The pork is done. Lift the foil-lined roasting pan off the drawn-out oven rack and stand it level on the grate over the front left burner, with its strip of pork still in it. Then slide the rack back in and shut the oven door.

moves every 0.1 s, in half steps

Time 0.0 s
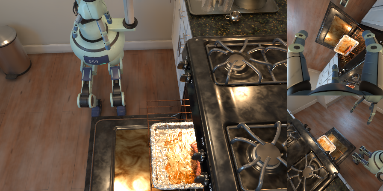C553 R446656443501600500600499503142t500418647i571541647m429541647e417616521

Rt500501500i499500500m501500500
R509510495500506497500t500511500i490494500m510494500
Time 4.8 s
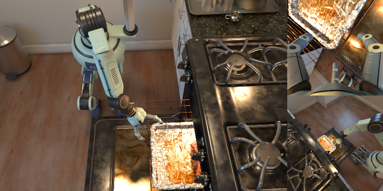C553 R492788421553585499415553502124t500430647i561535647m439535647e437666470

R500524497
R499550494
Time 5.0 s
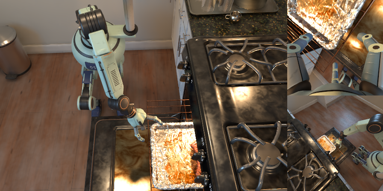C553 R492791421553585499415553502124t500430647i561535647m439535647e437667469

R501564493
R498568496
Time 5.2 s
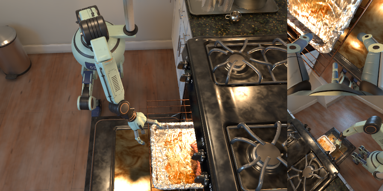C553 R492798420553585499415553502124t500430647i561535647m439535647e438672466

R495564496
R491554498
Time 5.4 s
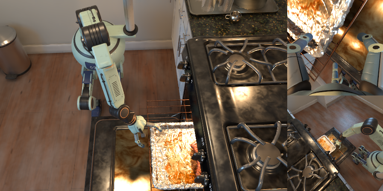C553 R492805420553585499415553502124t500430647i561535647m439535647e439678463

R471532498
R446512498
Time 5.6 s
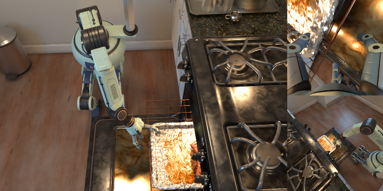C553 R488808420553585499415553502126t500427646i561535647m439535647e438681461

R433502498
R430502498
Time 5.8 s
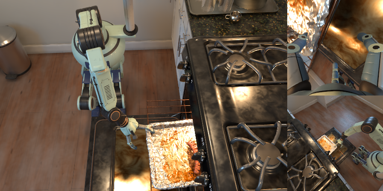C553 R480808419553585499415553502126t500427646i561535647m439535647e434680461

R429502500t500504501
R430500498
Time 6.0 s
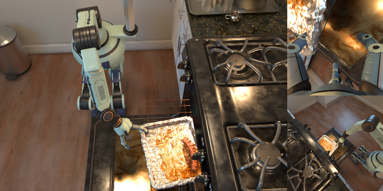C553 R472808419553585499415553502126t500427646i561535647m439535647e430679460

R432500499t500505501
R432502499t500505501
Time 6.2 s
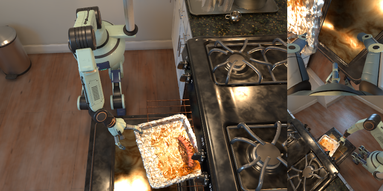C553 R465808419553585498415553502126t500428646i561535647m439535647e425678460

R437502499t500505501
R449502500
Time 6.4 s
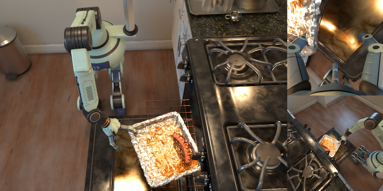C553 R459808419553585498415553502125t500428646i561535647m439535647e422678460

R470502499t500505502
Rt500505502
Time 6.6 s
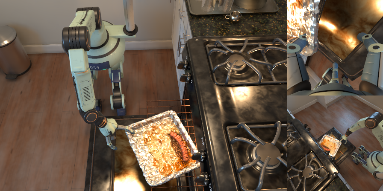C553 R456808418553585499415553502125t500429647i561535647m439535647e419678460

hold
Rt500505501
Rt500505501
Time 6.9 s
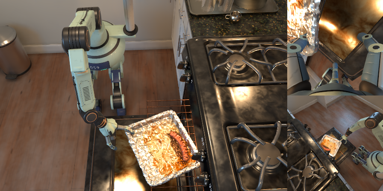C553 R456808418553585499415553502125t500429647i561535647m439535647e419678460

R502500501t500502500i495498500m505497500
R504482501500500500500t500500499i490495500m510494500
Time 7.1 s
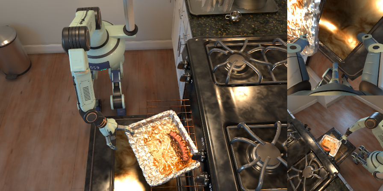C553 R456807418553585499415553502121t500429647i559534647m442534647e419678460

R508468499499502494500i490494500m510494500
R512472501498504486500t500499500i490494500m510494500
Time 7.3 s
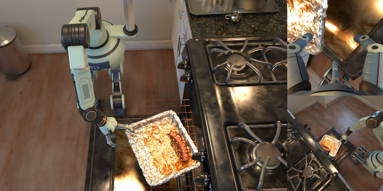C553 R457803418556583498417556503110t500430646i552530647m449530647e419676461

R509490505496508479500i490494500m510494500
R509500505494510472500t500503501i499500500m501500500
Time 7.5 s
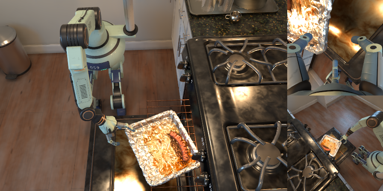C553 R458803419563578494422563504102t500429647i546526647m454526647e418676461

R509502505494512469500t500514501i490495500m510495500
R511502506493512467500t500508500i496498500m504498500
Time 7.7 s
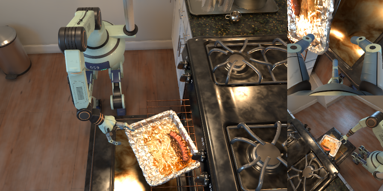C553 R460803419571570489431572506093t500437647i543525647m457525647e416678459

R511502506492512465500t500515500
R511504506492512465500t500512500
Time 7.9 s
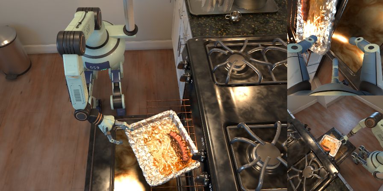C553 R461803420579559484441580506086t500444647i542524647m459524647e414682458

R512504507493514467500t500505500i497498500m503498500
R512502504493514467500t500510499i482490496m517490496
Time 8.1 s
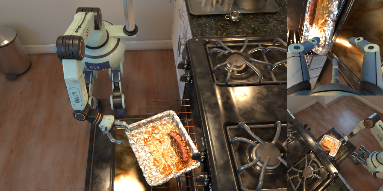C553 R463803420584549478451587507081t500448647i540523647m460523647e412687456

R512502504493512467500t500503500i500499500m499500500
R511504506493512467500t500501499i503501500m497501500
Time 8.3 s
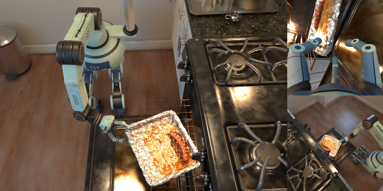C553 R464802420589537473463593506069t500453647i534520646m465520646e411692454

R511504506492514465500t500499500i509505501m491505501
R512504504492514465500
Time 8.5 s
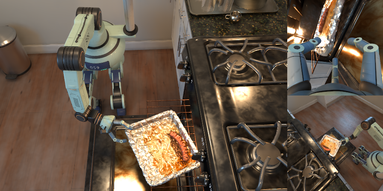C553 R465803421591525467475597505078t500451647i540523646m460523646e410699453

R515504504492512468500t500501500
R524502501492510471500
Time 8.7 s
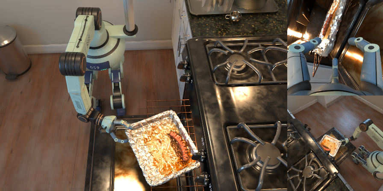C553 R467802421592513463487599503079t500452647i541523646m459523646e410706452

R533500493494510472500
R545500485496506482500
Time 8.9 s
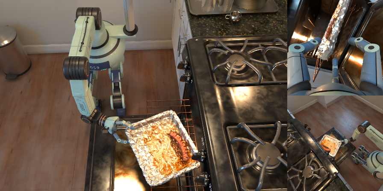C553 R471802420591504460496600501079t500452647i541523646m459524646e413712451

R549500480497502490500
R545498482
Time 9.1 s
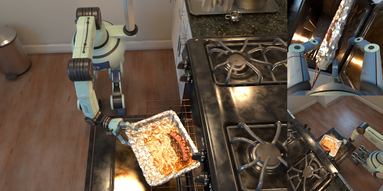C553 R476802417592501460499600501079t500452647i541524646m459524646e417715451

R535498484500502497500
R517500491
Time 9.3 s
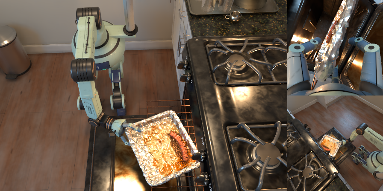C553 R480802416591500459500600500079t500452647i541524646m459524646e420715451

hold
hold
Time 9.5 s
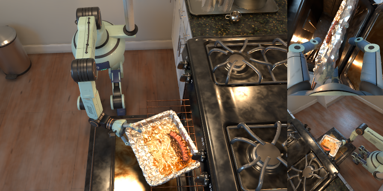C553 R480802416591500459500600501079t500452647i541524646m459524646e421715451

Rt500510500i492495500m508495500
Rt500513502i489493500m512493500
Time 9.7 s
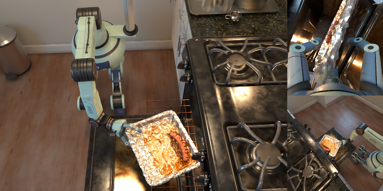C553 R480802416591500459500600501071t500457647i537522646m462522646e421715451

Rt500516501
Rt500518498i494497500
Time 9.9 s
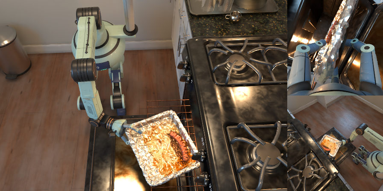C553 R480802416591500459500600501054t500467648i531518646m469518646e421715451

Rt500520496
Rt500519496
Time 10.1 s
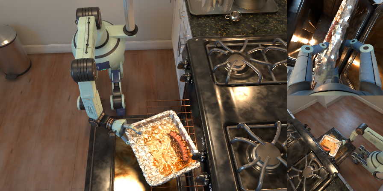C553 R480802416591500459500600501043t500480645i530517646m471517646e421715451

Rt500517496
Rt500517495
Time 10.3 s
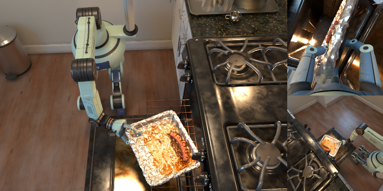C553 R480802416591500459500600501036t500490643i529517646m471517646e421715451

Rt500517493
R502500501t500516493
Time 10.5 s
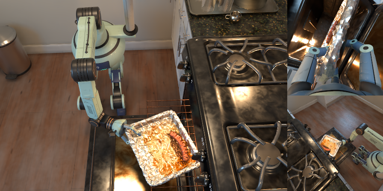C553 R480801416591500459500600500033t500494642i529517646m471517646e421715451

R502502501500500500500t500516494
Rt500515494
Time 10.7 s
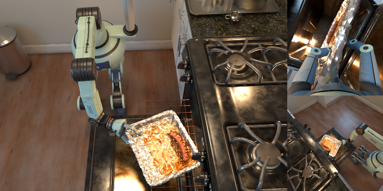C553 R480801416591500459500600500031t500498643i529517646m471517646e421715451

Rt500516492
Rt500517490
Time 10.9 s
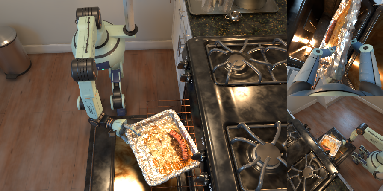C553 R480801416591500459500600500030t500501642i529518646m471517646e421715451

Rt500515491
R499506502500500500500i500498500
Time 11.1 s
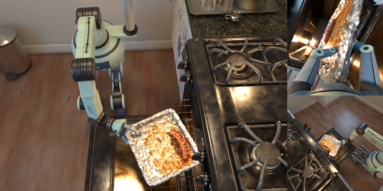C553 R480801416591500459500600500032t500502642i529519647m471517646e421715451

R499500502500500497500i500495500
R500492500498500493500i500493500
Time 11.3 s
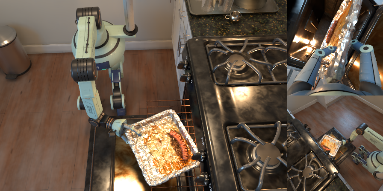C553 R480800416591498459502600499031t500502643i529518647m471518646e421715451

R500484500495500491500i500492500m500500501
R494476501494500488500i500492500m499498501
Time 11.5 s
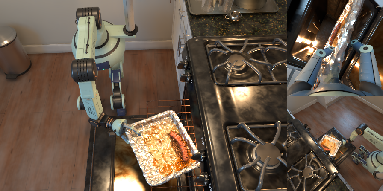C553 R480798416591494459506600497035t500505642i530520647m471521647e421716451

R487460500494500485500i500489499m499494500
R480452499492500484500
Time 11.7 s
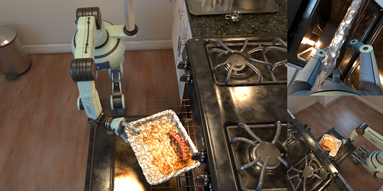C553 R478793416591488459511599496037t500505641i530520648m471523647e420715451

R478454498492500484500
R480458497492500484500i499492498m499487499
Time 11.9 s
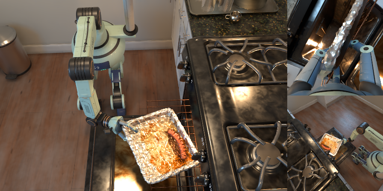C553 R475788416590484459515599494038t500506640i530522647m471524647e419713451

R488472499i498488497m501484498
R497488500495500493500i498484496m504482497
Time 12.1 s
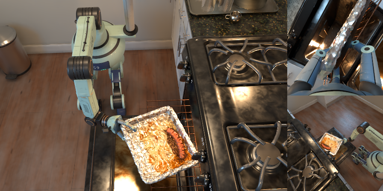C553 R474786416590482460517598493039t500507640i530524646m471523647e418712451

R500496500i495482496m506481496
Ri492480496m508480495
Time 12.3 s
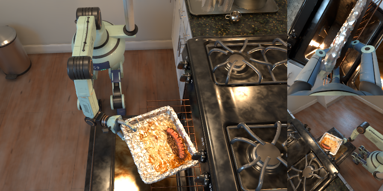C553 R474786416590481460517598492038t500506640i530523646m471523647e418712451

R500494500m509480494
R492478504
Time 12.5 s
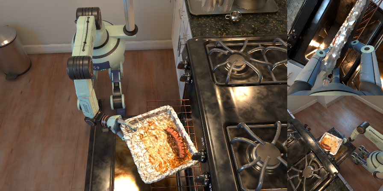C553 R474786416590482460517598492036t500506640i529522646m471522646e418711451

R482460506497502495500
R477442507497504495500
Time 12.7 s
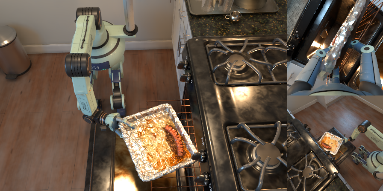C553 R472781417589482459517598492036t500505640i529522646m472521646e416707451

R471430508498506493500
R464420510498506493500
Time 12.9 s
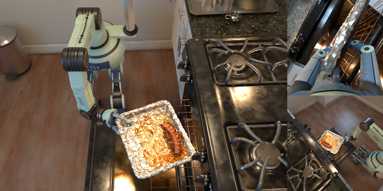C553 R468773417588481456517598492036t500505641i529522646m472521646e414700452

R463410511497506495500
R463402511497506495500
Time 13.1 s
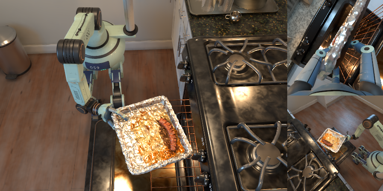C553 R464763419587482454516598491036t500506641i529522646m472521646e412691455

R464398513497504495500
R469396511497504495500
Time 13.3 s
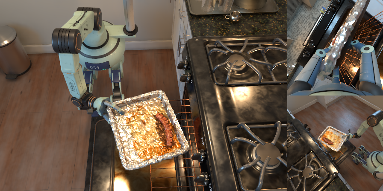C553 R460752420586482452516598491036t500506641i529522646m472521646e409680459

R477394510497504495500
R482392506
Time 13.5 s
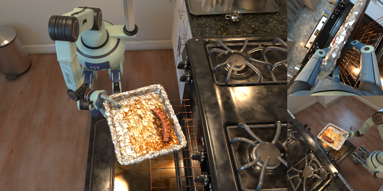C553 R457740421585482451515598491036t500506641i529522646m472521646e408669465

R488392506
R493392505495500493500
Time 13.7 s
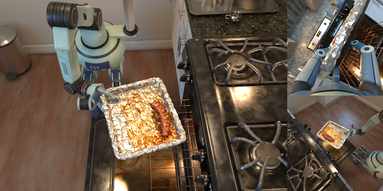C553 R456729422585482451516598491036t500506641i529522646m472521646e408658472

R496392505
R499392504497500495500
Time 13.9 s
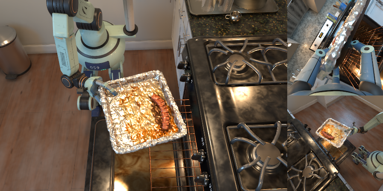C553 R456717422585482451516598491036t500506641i529522646m472521646e409649480

R500390503
R500390503
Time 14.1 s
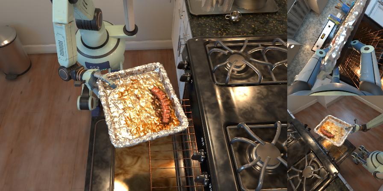C553 R456705423585482451516598491035t500505641i529522646m472521646e410641490

R500390503
R505392507
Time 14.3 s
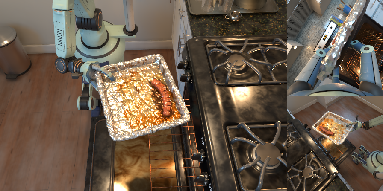C553 R456693423585482451516598491035t500505641i529522646m472521646e412635500

R517396511
R539408518497496495500
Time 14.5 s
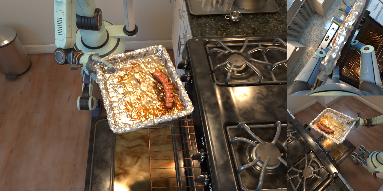C553 R459682425585482451516598491035t500505641i529522646m472521646e414630510

R561424526497494495500
R580452530497492495500
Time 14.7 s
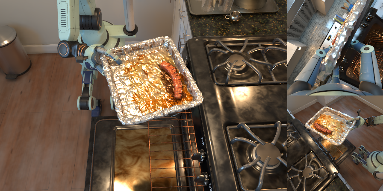C553 R467675428587481454517598492035t500505641i529522646m472520646e415627518

R594476536497490495500
R600496538497488495500
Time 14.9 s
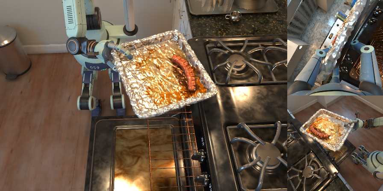C553 R477673432588481457517598492035t500505641i529522646m472521646e415626522

R597504539495488496500
R600508538497488498500
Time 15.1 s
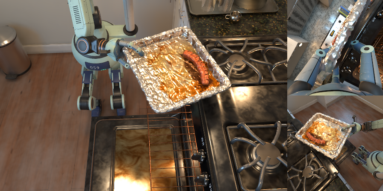C553 R488674436590481461518598492035t500505641i529522646m472521646e415626522

R600506538498488496500
R600506538498488496500
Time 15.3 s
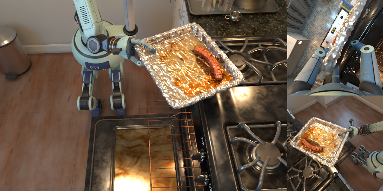C553 R499675440591481464518598494035t500505641i529522646m472521646e416627520

R598508537498488496500
R600508538497488495500
